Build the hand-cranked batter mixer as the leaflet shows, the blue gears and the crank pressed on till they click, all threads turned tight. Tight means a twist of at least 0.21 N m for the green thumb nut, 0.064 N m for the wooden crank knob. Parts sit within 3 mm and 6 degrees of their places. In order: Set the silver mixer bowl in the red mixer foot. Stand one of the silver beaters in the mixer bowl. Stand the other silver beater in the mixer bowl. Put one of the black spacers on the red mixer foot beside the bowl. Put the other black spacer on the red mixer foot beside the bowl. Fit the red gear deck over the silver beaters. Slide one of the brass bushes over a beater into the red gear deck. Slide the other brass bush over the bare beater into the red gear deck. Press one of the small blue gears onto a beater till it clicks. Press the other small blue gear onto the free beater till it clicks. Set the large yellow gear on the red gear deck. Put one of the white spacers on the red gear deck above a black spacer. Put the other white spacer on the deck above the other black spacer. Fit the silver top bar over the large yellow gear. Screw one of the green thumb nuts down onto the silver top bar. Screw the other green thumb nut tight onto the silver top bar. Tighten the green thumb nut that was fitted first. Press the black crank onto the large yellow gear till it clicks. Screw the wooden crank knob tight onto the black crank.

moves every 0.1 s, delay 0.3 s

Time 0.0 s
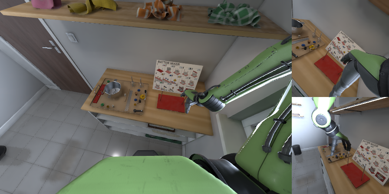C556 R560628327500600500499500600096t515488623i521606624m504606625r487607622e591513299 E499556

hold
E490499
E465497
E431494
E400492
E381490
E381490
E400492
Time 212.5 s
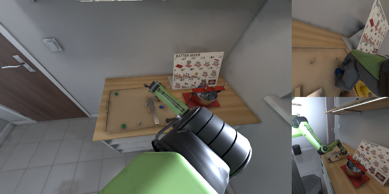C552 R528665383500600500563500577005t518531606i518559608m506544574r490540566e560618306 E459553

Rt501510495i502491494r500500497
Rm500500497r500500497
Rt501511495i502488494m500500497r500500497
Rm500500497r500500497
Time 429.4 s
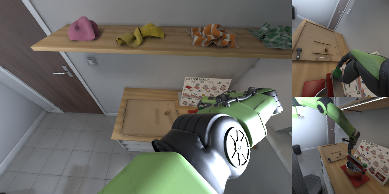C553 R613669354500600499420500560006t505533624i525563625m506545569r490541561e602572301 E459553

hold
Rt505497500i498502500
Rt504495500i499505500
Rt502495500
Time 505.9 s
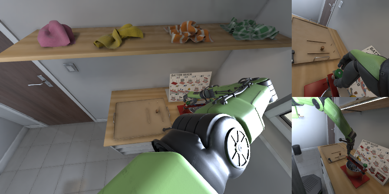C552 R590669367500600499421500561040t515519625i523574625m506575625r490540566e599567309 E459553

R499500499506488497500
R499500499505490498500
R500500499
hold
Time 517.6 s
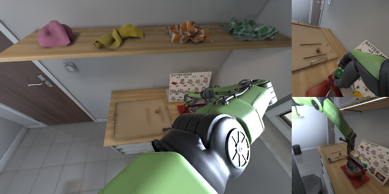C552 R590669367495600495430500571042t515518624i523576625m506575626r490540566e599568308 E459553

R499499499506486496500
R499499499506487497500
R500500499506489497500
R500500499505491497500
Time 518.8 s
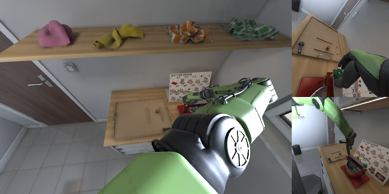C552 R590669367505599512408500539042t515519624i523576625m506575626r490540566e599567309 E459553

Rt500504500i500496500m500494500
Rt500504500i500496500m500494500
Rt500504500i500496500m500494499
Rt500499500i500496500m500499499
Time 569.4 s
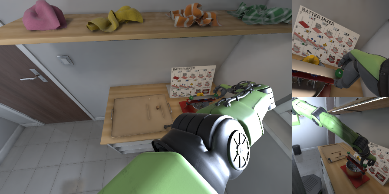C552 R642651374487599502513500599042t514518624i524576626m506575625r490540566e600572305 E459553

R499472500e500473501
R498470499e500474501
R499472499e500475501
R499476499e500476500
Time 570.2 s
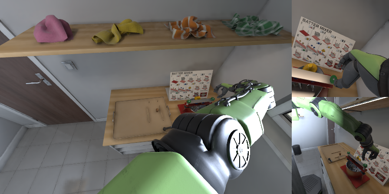C552 R643649374486599501513500599042t514518624i524576626m506575625r490540566e600571306 E459553

hold
hold
B500500501
B500500509
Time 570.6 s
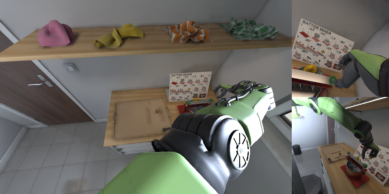C552 R642651374487599502513500599042t514518624i524576626m506575625r490540566e600572305 E459553

B500500525
R498500501 B500500545
R497500503 B500500559
B500500564
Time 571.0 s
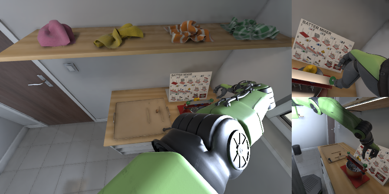C552 R642651374487599502513500599042t514518624i524576626m506575625r490540566e600572305 E459553

R498499501 B500500561
B500500552
R501499498 B500500536
B500500516
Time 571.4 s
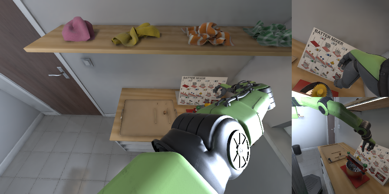C553 R642651374487599502513500599042t514518624i524576626m506575625r490540566e600571305 E459553

R503500497
hold
hold
hold
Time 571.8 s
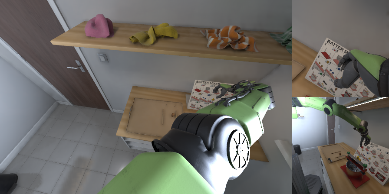C553 R642651374487599501513500599042t515518624i524576626m506575625r490540566e600571305 E459553

hold
hold
Rt500497501i499504501m500496498
Rt500488501i497514501m499481487
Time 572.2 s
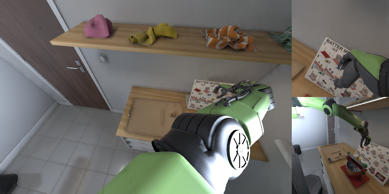C552 R642651374487599502513500599042t515518624i524576626m506575625r490540566e600572305 E459553

Rt500478500i495524500m499473471
Rt501475498i493524497m500475457
Rt501481497m501487468
Ri496506498
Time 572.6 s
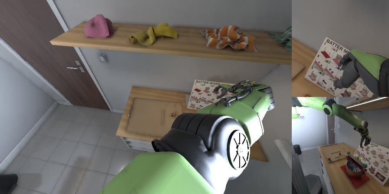C552 R642651374487599502513500599045t514514625i523581627m506568621r490540566e600572305 E459553

Rt500496499m501499493
Rm500500495
hold
hold
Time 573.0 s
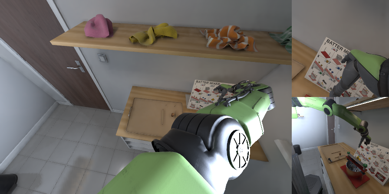C552 R642651374487599502513500599068t515489623i516602625m506544580r490540566e600572305 E459553

R495508497496501499500t500513502i500488502
R488518492493502499500t500516500i500483499
R479526485490502501500t500515499i500485497
R471530481489501503500t500510493i500488488
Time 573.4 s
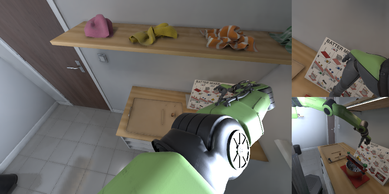C552 R642651374487599502513500599072t515488623i515606624m506544575r490540566e600572305 E459553

R468533480491503502500t500511487i501488484
R469533482495504501500t501510485i501489487
R475530486498506498500t501510489i501497494
R480525490501507495500t500505494i500498499
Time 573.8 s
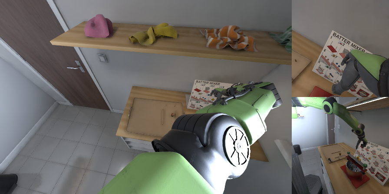C552 R635660368486598490515512598044t515506622i515586620m506544575r490540566e601568305 E459553

R484521493502507492500i500498500
R486517495503507492500t500501499i500499499
R487514495503507491500t501505499i501495498m500500498r500500499
R488511494504507491500t500501500i500498500m500500499r500499500
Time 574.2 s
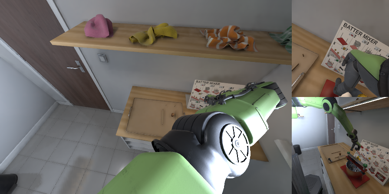C552 R624673362487598487523516596027t516518607i516576608m506544575r490540566e602567303 E459553

R488508493504507491500t500504499i500495499m500500498r500500498
R487506491504507491500t500499500i500502501m500500501r500500501
R487503489504507491500
R486501487504507491500
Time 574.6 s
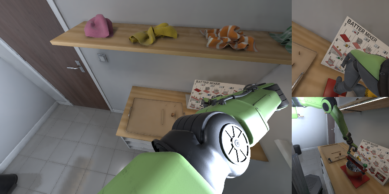C552 R619679360498600492534508594021t516521606i517572607m506544573r490540565e603568302 E459553

R486499486504507491500
R485497485504508492500
R484496483504508492500
R482495480504509493500
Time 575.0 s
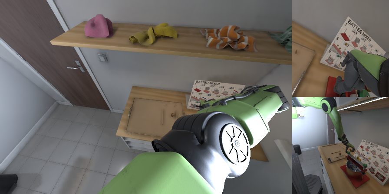C552 R614681356510599497544498590023t516521606i517574607m506544574r490540566e603569301 E459553

R478494475504510495500
R474494472504512497500
R469498469504514501500
R465502468504515505500
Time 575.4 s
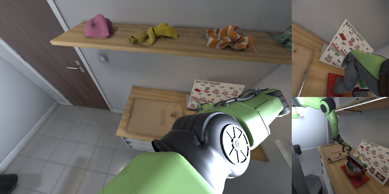C552 R608679349521598501553488584023t516520606i517574607m506544574r490540566e604571298 E459553

R465505469504516508500
R467508471503516509500
R469510473503516509500
R470511475502516508500
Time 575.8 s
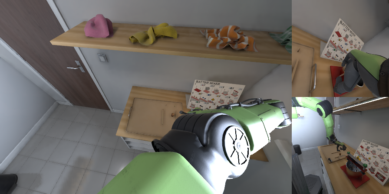C552 R596678337521598503568484571023t516520606i517574607m506544574r490540566e605577290 E459553

R471511477502517508500
R473512478501518507500
R475513479500518505500
R477514481499517504500
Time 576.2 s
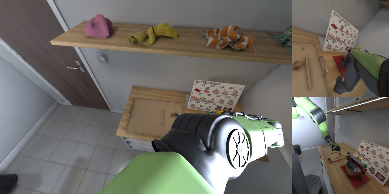C552 R583682327509599503584490553023t516520606i517574607m506544574r490540566e603589278 E459553

R480515484499515503500
R483515486499514503500
R487514489499512502500
R490513491498510501500
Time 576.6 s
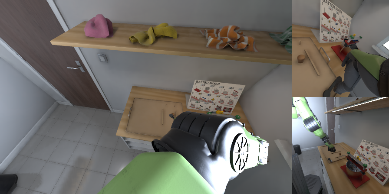C552 R572687318503600503595497531023t516520606i517574607m506544574r490540566e596602268 E459553

R492511493498508500500
R494509495499506500500
R497505497
R499502499500501500500
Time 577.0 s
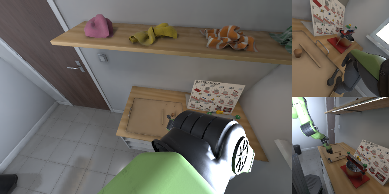C552 R566692313500600501599500514023t516520606i517574607m506544574r490540566e588611264 E459553

hold
hold
R499500500
R499505500e500505500
R500513500e500513500
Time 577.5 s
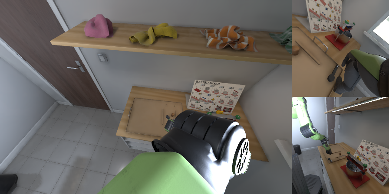C552 R565695312500600500600500508023t516520606i517574607m506544574r490540566e585614263 E459553

R500521500e500520500
R500524500e500523500
R499523500e500524500
R499516499e500518500
R499507499
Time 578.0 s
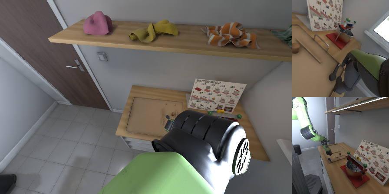C552 R565695312500600500600500508023t516520606i517574607m506544574r490540566e585614263 E459553

hold
hold
hold
R500501500
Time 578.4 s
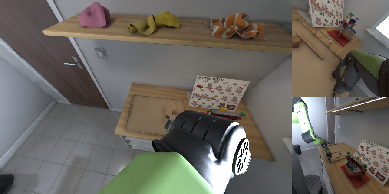C553 R565694312500600500600500508023t516520606i517574607m506544574r490540566e585614263 E459553

R501502500
R502507500500502500500
R504512499500504500500
R503515499500505500500
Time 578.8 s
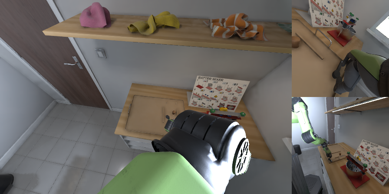C552 R565695312500600500600500508023t516520606i517574607m506544574r490540566e585614263 E459553

R501514499500505500500
R500511500500504500500
R500508500500503500500
hold
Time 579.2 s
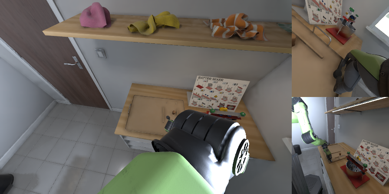C552 R566700312500600500600500503023t516520606i517574607m506544574r490540566e583615263 E459553

hold
hold
Rt501505501i500496501
hold
